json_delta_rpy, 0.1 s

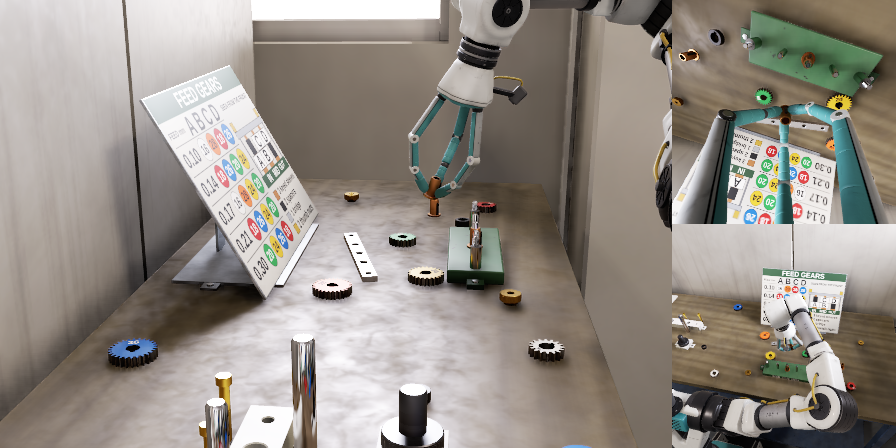R 471 -341 1007, 28 -11 -95, 24 97 -4, 11, tips 0 -10 199, 12 6 199, -11 7 199. Base. Camera 429 956 1324, 14 -95 -28, -99 -15 -1

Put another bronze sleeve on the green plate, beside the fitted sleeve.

{"arm": {"position": {"x": -13.6, "y": 11.5, "z": -3.8}, "rotation": {"roll": 1.7, "pitch": 3.7, "yaw": -3.2}, "grip": 0.00, "thumb": {"thumb_x": 0.0, "thumb_y": -1.0, "thumb_z": 0.9}, "index": {"index_x": -0.3, "index_y": 1.0, "index_z": 0.6}}}
